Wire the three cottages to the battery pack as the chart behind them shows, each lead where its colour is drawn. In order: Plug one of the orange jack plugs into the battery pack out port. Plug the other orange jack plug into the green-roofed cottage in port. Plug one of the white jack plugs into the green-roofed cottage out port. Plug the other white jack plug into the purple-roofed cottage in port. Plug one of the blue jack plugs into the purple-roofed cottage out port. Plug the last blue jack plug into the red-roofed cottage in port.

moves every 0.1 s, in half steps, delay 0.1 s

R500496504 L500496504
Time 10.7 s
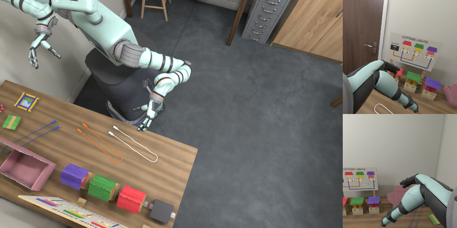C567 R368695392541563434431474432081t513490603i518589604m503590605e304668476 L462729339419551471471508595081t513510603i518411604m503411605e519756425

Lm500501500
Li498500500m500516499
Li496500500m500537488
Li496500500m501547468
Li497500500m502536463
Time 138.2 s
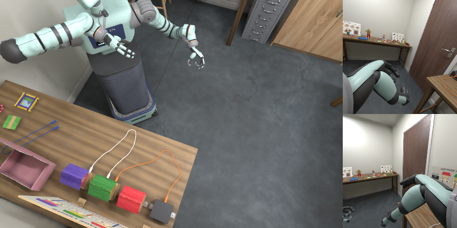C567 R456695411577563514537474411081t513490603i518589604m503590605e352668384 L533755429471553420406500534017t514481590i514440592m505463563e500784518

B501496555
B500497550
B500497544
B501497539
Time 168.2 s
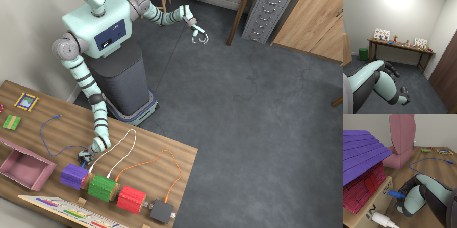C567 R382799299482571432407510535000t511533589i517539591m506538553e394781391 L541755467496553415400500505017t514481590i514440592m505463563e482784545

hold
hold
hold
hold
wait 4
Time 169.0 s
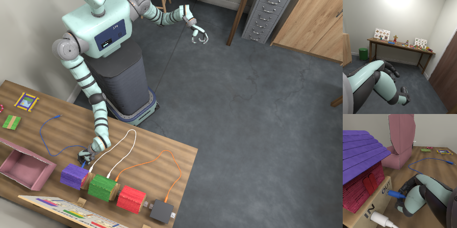C567 R382799300482571432407510535000t510534589i517538591m506538553e394781391 L541755467496553415400500505017t514481590i514440592m505463563e482784545

hold
Ri503488489
Rt505509494i502492492m500499501
Rt505500499i500503498m500498503
Rt503491501i498515501m500499505
Rt503489502i498517501m500499508
Rt503489501m499500507
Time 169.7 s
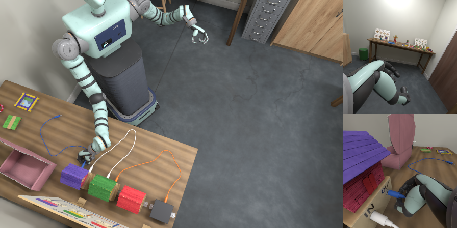C567 R383798300482571432407510535000t511530590i516546591m506537557e394781391 L541755468496553415400500505017t514481590i514440592m505463563e482784545

Rt504493500m499500507
hold
Rt501500500
Rm500500499
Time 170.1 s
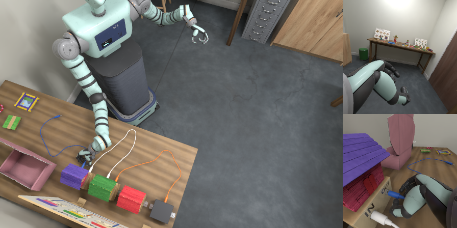C567 R383798300482571432407510535013t515521591i515556591m505537564e395781391 L541755468496553415400500505017t514481590i514440592m505463563e482784545

Rt499502500
R500496504
R503494508
R503494510
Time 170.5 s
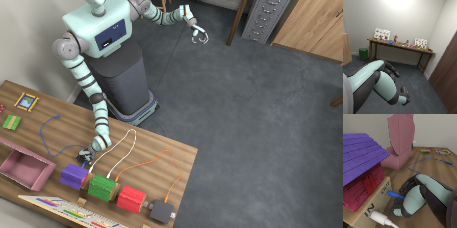C567 R383798301482571432407510535011t515523591i515556591m505537563e395781392 L541755468496553415400500505017t514481590i514440592m505463563e482784545

R503494508m500500499
R503496506
hold
hold
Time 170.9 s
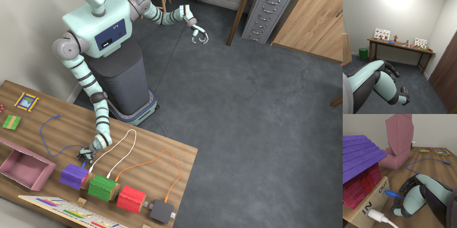C567 R384797302482571432407510535011t515523591i515556591m505537563e396781393 L541755468496553415400500505017t514481590i514440592m505463563e482784545

Rt500503500i500496500
Rt500504500i500495500
Rt500504500
Rt500503500i500495500
Ri501495500
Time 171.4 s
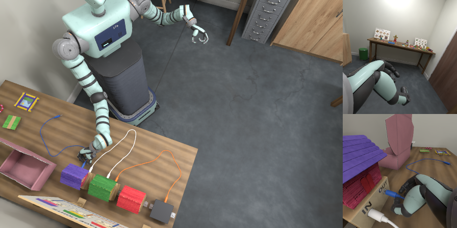C567 R384797302482571432407510535005t515526591i515552592m505536562e396781393 L541755468496553415400500505017t514481590i514440592m505463563e482784545

Rt500502500i501495500
Rt500497500i501495500
Ri500495500
Ri500495500
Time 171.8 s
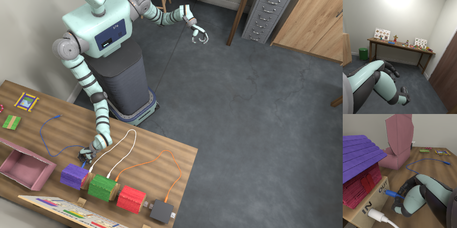C567 R384797302482571432407510535001t515528591i516547592m505537562e396781393 L541755468496553415400500505017t514481590i514440592m505463563e482784545

Rt500501499i500499499
R498496500t501508497i501494496m500500499
Rt501513494i502490492m500500497
Ri502490494
